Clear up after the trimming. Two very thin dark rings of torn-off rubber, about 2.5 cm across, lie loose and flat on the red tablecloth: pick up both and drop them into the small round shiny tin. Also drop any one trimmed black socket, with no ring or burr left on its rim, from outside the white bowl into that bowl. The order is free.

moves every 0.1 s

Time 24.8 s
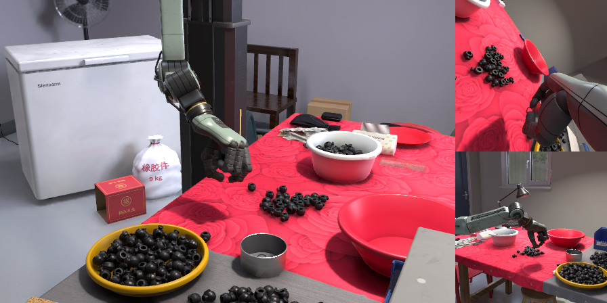C522 R502630529494593464586486451003t522538628i524569630m508552580r487550571e462593644

R518501459488506503500
R519501455492503502500t500503499
R520501452495501501500
R519501452
R517502455
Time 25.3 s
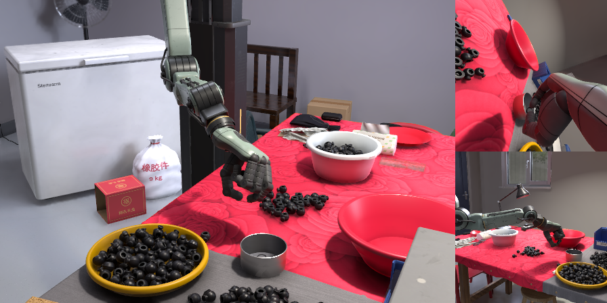C522 R512630504488587453584483448003t522538628i524569631m508552580r487550571e469586626

R516503459i501497498
R514506466
R511510472499499500500
R509514476
R507515482
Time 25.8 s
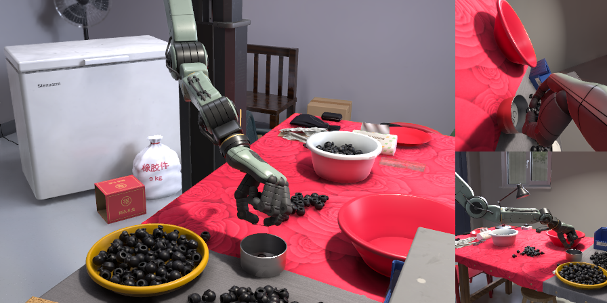C522 R519635485489587452584483449003t522538628i525569630m508552580r487550571e475572606

R504514488t501502499i500499499
R501508495t501497500i499503498
R500502499t501493501i498510499m500500504r500499503
Rt500490500i497514499m500500506r500498506
Rt499493500i498510501m500500507r500499506
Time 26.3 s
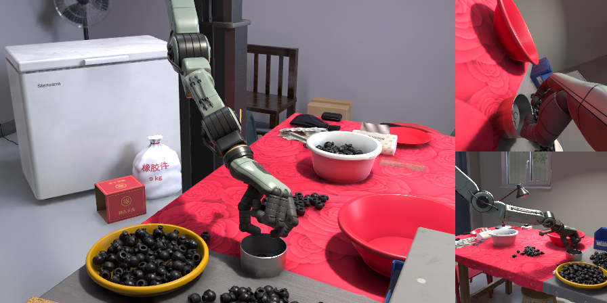C522 R521638482489587452584482449014t523532629i523578629m508552584r487549574e477567601

Rt499498500r500499505
Ri500501501m500501503r500500503
Rr500500502
Rt500501500
hold
hold
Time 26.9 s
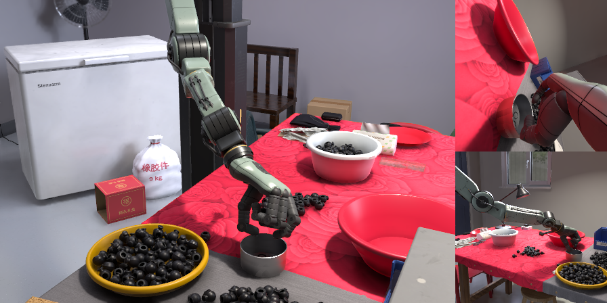C522 R521638482489587452584482449018t522530629i523582630m508553589r487548579e477567601

R494499505501500502500t500498500i499502500
R487498511502501503500
R481497517502501505500
R476497520502501506500i500501500
R473498523502502506500
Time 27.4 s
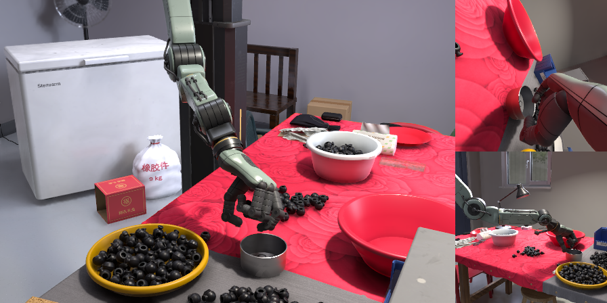C522 R511637490481587455584491447021t522529629i522584630m508553589r487549579e473575610

R471500526503502506500
R469503527503502506500
R469505526502501506500
R473507523502501504500
R478508519502501503500
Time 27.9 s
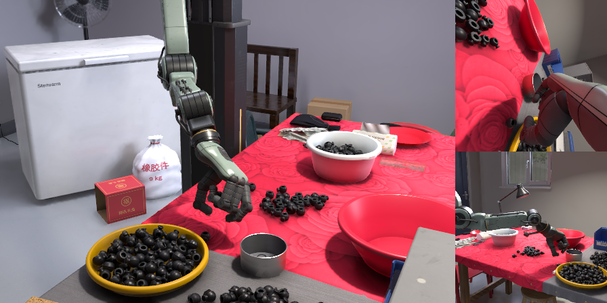C522 R495639504472587459583500445021t522529629i523585630m508553589r487549579e466585624

R483508514
R489507509
R494503504
R498501501
hold
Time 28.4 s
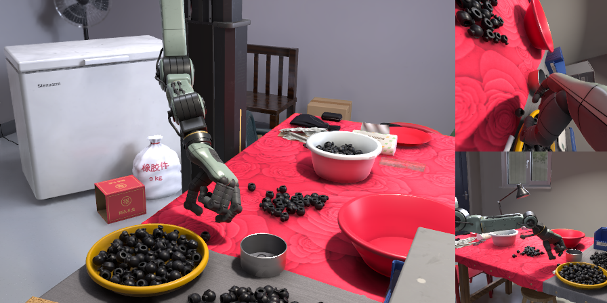C522 R490642508471587459583502445021t522529629i523585630m508553589r487549579e464588629

hold
R499506498
R498513496
R497518495
R496520495
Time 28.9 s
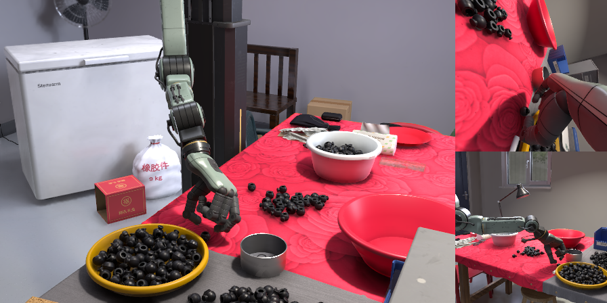C522 R489648506471587460583502445021t522529629i523585630m508553589r487549579e464587627

R497517496
R498512497
R499507498
R500505499
hold
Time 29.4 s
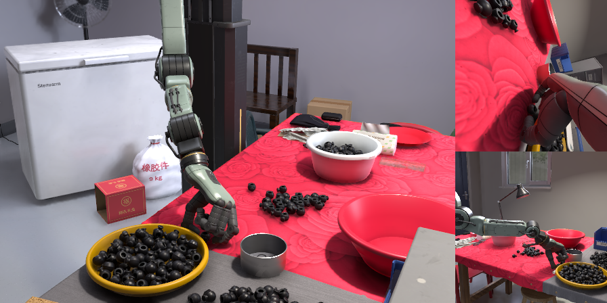C522 R489653504471587460583502445021t522529629i523585630m508553589r487549579e464586624

hold
hold
Rt500503500i500497500
Rt500505500i500495500
hold
Ri500495500
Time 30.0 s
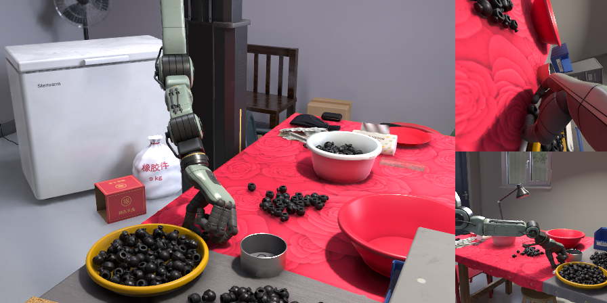C522 R489653504471587459583502445015t522532629i523581630m508553589r487549579e464586625

Ri500495500
Rt500501500
Rt500502500i500495500
Rt500503500i500495500
Rt500504500
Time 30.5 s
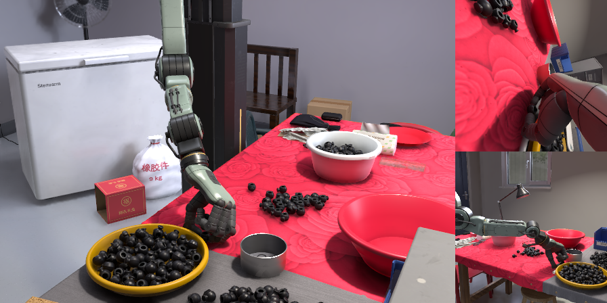C522 R489653504471587459583502445009t522535629i524574631m508553589r487549579e464586625

Rt500500499i500499499
Rt501502498i501497498m500500498r500500498
Rt501505497i501495497m500500496r500500496
Rt501505498
Rt500505499i501494498m500500496r500500496
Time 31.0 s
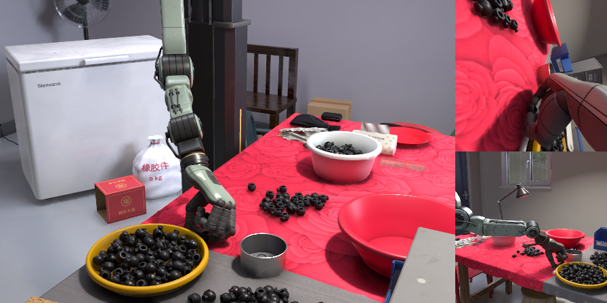C522 R489653504471587460583502445008t522537628i524574630m508553586r487549576e464586625

Rm500500496r500500497
Rm500500496r500500497
Rm500500496r500501497
R500496500
R500490500m500500496r500501497
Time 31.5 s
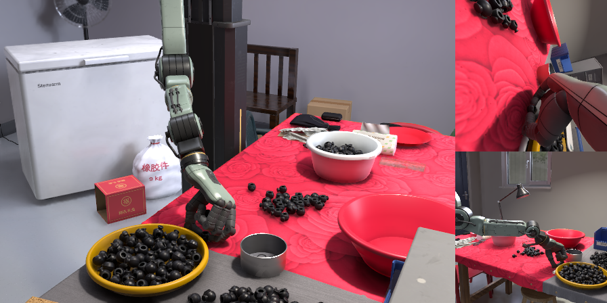C522 R489652505471587460583502445008t522536628i524573630m508553580r487549571e464586625

R501481501
R503471504t501505498m500501497r500501497
R509463509
R517460516499500499500
R524464524499500497500r499501499
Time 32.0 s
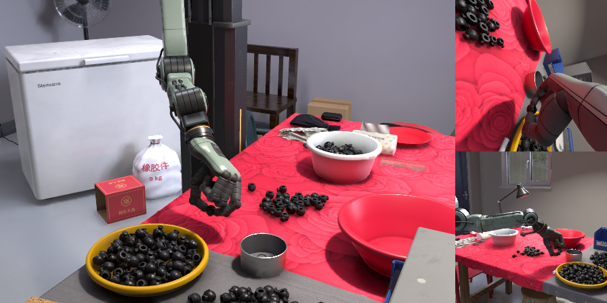C522 R493636509472587459583501445008t522537628i524573631m508554576r487551568e465588630

R530471530499500496500
R533479534499500495500
R536485536499498495500
R537489536499497495500
R537492537499496495500
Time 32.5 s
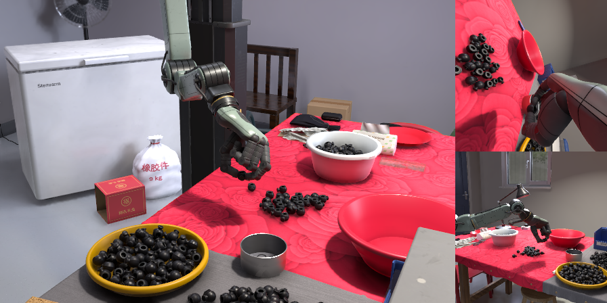C522 R512624527481588456584492447008t522537628i524573631m508554576r486551567e466593644

R537494537499494496500
R537495537500493497500
R537496537500492497500
R537497537500491497500
R537498536500490497500
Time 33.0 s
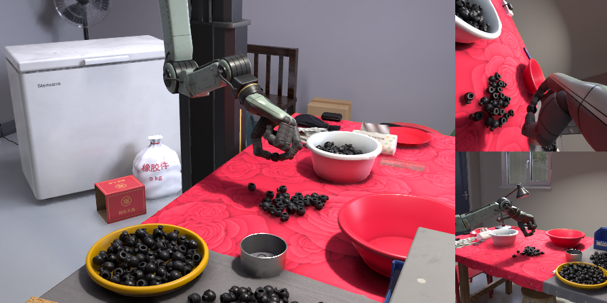C522 R533622548492588453590486459008t522537628i524573631m508554576r486551567e466595655

R537499536500490498500
R537499537500490499500
R537499537501489499500
R536501536501489498500
R537502536500489498500
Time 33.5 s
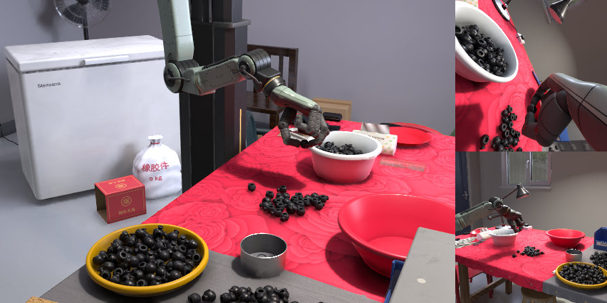C522 R554621568503588452596484477008t522537628i524573631m508554576r486551567e466596661

R537502537500489499500
R537504537501489499500
R537506536501490499500
R537507536501490499500
R534508533501491499500
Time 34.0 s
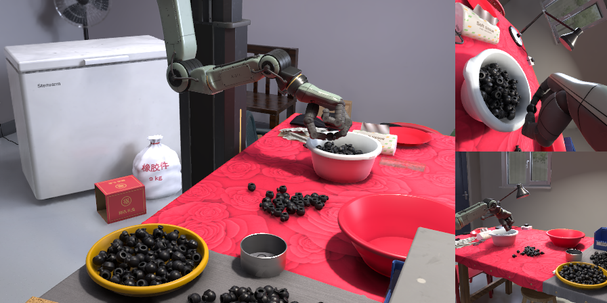C522 R575624589513588454598483496008t522537628i524573631m508554576r486551567e469596662

R529511528501493500500
R523511522500496500500
R516510515500498499500
R509507509
hold
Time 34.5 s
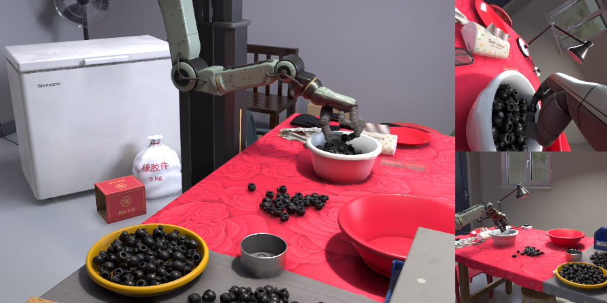C522 R586629600517588455598483503008t522537628i524573631m508554576r486551567e472595662

hold
R500500500
hold
Rt500502499i500497498
Rt501500500i500499500
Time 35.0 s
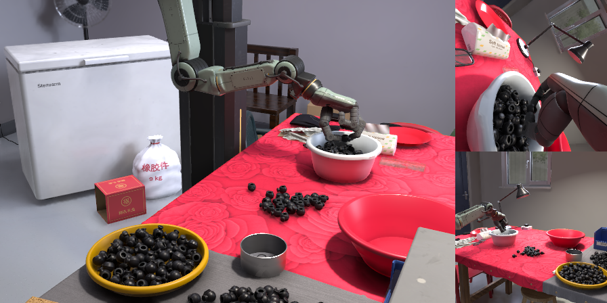C522 R586629600517588455598482503008t522537628i524574630m508554576r486551567e472595662

Rt500499500i500501500
hold
Rt499499500i500501500
Rt500498500
Rt500494502i500505500m500500501r500500501
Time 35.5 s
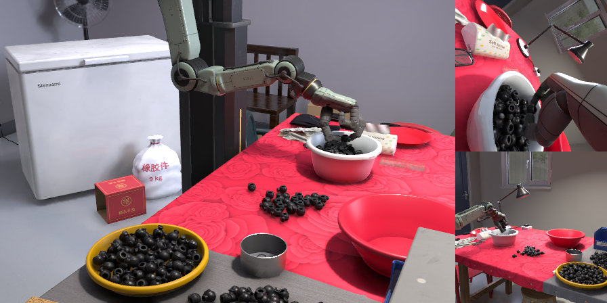C522 R586629600517588455598482503012t522534629i524576631m508554576r486551567e472595662

Rt500493500i499508499m500499506r500498506
Rt500496499i499506499m500498509r501497508
Rt500500499m500498509r501497508
R500495500t500499500i500502500m499500507r501499506
R499486501t500496500i499505500r500500504
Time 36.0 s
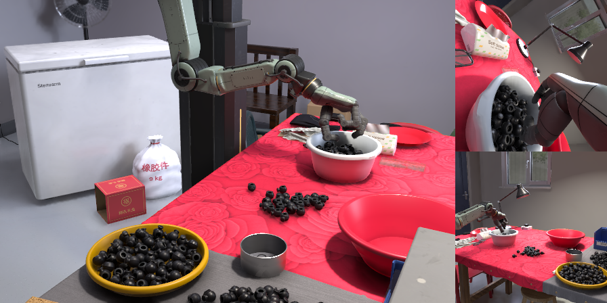C522 R586627600517588455598482503020t522529629i523583630m508552587r487548577e472595662

R498477504t499492502i499508502m500501503r500500503
R497470508t496490508i498510507
R496468512t497492509i497508509m500500501r500500501
R495470515t496495507i498505507
R494476515
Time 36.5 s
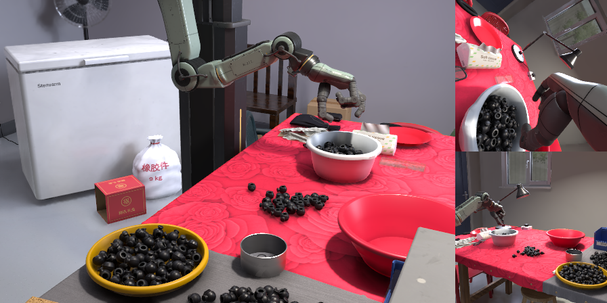C522 R584611606517588455598482503038t518517638i520595640m508553589r487548580e472595663

R495483513
R497490508t500500501
R499496503t502500500
hold
hold
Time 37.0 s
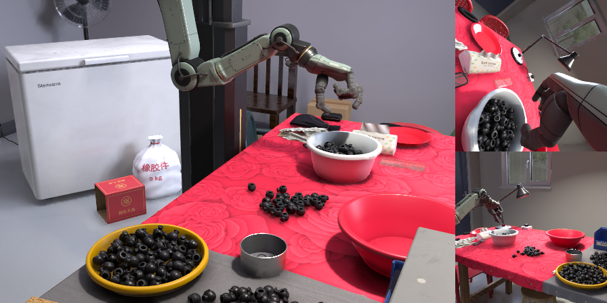C522 R583608609517588455598482503038t519517639i520596640m508552589r487548580e472596663

Rt501500500
hold
hold
hold
hold
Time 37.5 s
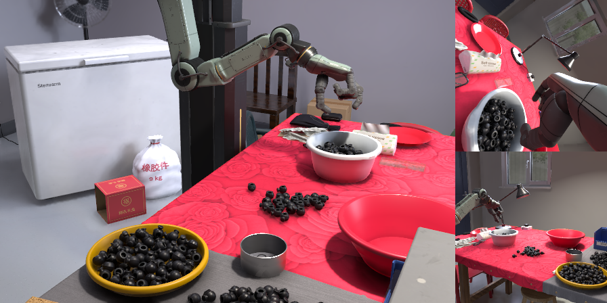C522 R583608609517588455598482503038t520517639i520596640m508552589r487548580e472596663

done
